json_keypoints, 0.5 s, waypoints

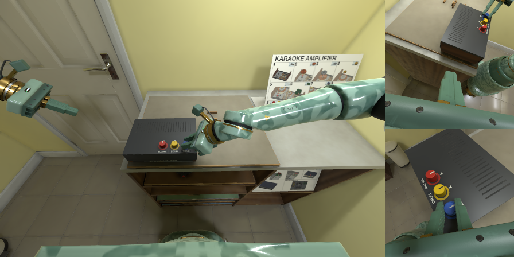R 417 20 959, 23 66 -72, 94 -34 0, 20. L 487 404 1050, 13 -70 -71, -98 -18 0, 0. Base. Head -1 50. Camera 148 -1 1358, 65 -1 -76, -1 -100 0
{"right": {"points": [389.3, -58.4, 1045.1, 398.5, 27.1, 958.9, 436.4, 13.5, 958.8]}, "left": {"points": [471.6, 487.4, 1135.2, 477.0, 402.0, 1050.5, 496.6, 405.6, 1050.4]}, "base": [0.0, 0.0, 0.000], "head": [-0.011, 0.869]}

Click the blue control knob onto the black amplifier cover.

{"right": {"points": [389.8, -58.0, 1046.8, 393.3, 29.2, 960.3, 442.5, 11.7, 960.5]}, "left": {"points": [472.0, 487.2, 1134.9, 477.3, 401.8, 1050.2, 496.9, 405.4, 1050.1]}, "head": [-0.013, 0.870]}
